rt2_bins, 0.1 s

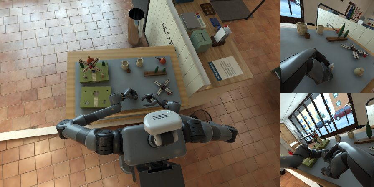R 329 -42 141, -12 89 -44, 99 13 1, 14, tips 17 25 123, 25 67 124, 6 44 75, -13 40 67. L 417 3 32, -28 -69 -67, -96 19 20, 6, tips 17 -29 124, 25 -59 125, 6 -44 75, -13 -40 67. Base. Camera 32 136 1184, 33 -14 -93, -15 -98 10

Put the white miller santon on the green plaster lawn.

0 128 128 128 128 128 128 219 128 128 128 128 128 128 128 128 128 128 128 128 128 128 128 128 128 128 249 128 130 128 129 126 128 128 128 128 128 128 128 128 128 128
